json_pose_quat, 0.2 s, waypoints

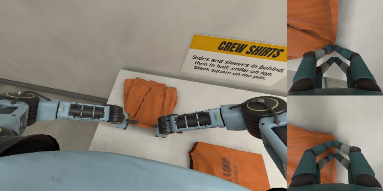R 333 -44 839, 18 0 -98, -98 0 -18, 0, tips 19 -13 130, 19 1 130, -19 5 130, -19 -12 130. L 333 174 840, 18 0 -98, -98 1 -18, 0, tips 19 2 130, 19 -13 130, -19 -7 132, -19 4 132. Base. Head 12 60. Camera 119 14 1585, 48 10 -87, 20 -98 0
{"right": {"position": [0.333, -0.044, 0.839], "rotation": [0.063, -0.703, 0.706, -0.063], "gripper": 0.000, "thumb": [0.019, -0.013, 0.130], "index": [0.019, 0.001, 0.130], "middle": [-0.019, 0.005, 0.130], "ring": [-0.019, -0.012, 0.130]}, "left": {"position": [0.333, 0.174, 0.840], "rotation": [0.063, -0.701, 0.708, -0.063], "gripper": 0.000, "thumb": [0.019, 0.002, 0.130], "index": [0.019, -0.013, 0.130], "middle": [-0.019, -0.007, 0.132], "ring": [-0.019, 0.004, 0.132]}, "base": [0.000, 0.000, 0.000], "head": [0.202, 1.051]}

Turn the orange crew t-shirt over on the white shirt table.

{"right": {"position": [0.334, -0.043, 0.839], "thumb": [0.019, -0.002, 0.126], "index": [0.019, -0.016, 0.120], "middle": [-0.019, -0.013, 0.120], "ring": [-0.019, 0.007, 0.122]}, "left": {"position": [0.334, 0.174, 0.840], "thumb": [0.019, -0.010, 0.124], "index": [0.019, 0.006, 0.122], "middle": [-0.019, 0.016, 0.119], "ring": [-0.019, -0.018, 0.119]}, "head": [0.201, 1.051]}
